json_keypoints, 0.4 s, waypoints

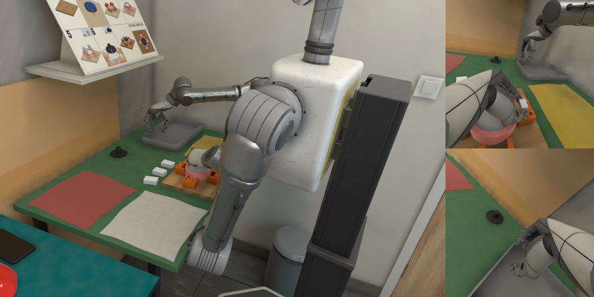R 744 -248 88, 0 1 -100, 91 41 0, 40, tips 14 23 134, 26 79 135, 6 79 135, -11 43 72. L 446 -185 61, 15 -73 -67, -99 -17 -3, 9, tips 16 -33 134, 17 -69 135, 7 -49 68, -11 -47 60. Base. Camera -118 771 696, 40 -79 -46, -86 -50 10
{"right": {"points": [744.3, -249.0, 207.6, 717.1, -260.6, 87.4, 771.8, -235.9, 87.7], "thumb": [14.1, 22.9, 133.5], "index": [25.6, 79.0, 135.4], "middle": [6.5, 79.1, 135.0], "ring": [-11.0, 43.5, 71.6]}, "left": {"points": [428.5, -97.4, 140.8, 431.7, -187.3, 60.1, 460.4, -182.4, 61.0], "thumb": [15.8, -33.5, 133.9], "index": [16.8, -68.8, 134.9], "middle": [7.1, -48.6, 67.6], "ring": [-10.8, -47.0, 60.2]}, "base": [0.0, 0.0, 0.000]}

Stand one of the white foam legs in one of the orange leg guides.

{"right": {"points": [744.4, -249.1, 207.5, 717.2, -260.7, 87.4, 771.9, -236.0, 87.6], "thumb": [14.3, 23.5, 133.6], "index": [25.6, 79.3, 135.3], "ring": [-11.1, 43.5, 71.7]}, "left": {"points": [428.5, -97.5, 140.6, 430.7, -187.6, 59.9, 461.5, -182.3, 60.8], "thumb": [15.7, -31.7, 133.7], "index": [16.8, -69.9, 134.9], "middle": [7.1, -48.0, 67.9], "ring": [-10.8, -46.3, 60.3]}, "base": [0.1, -0.1, 0.000]}
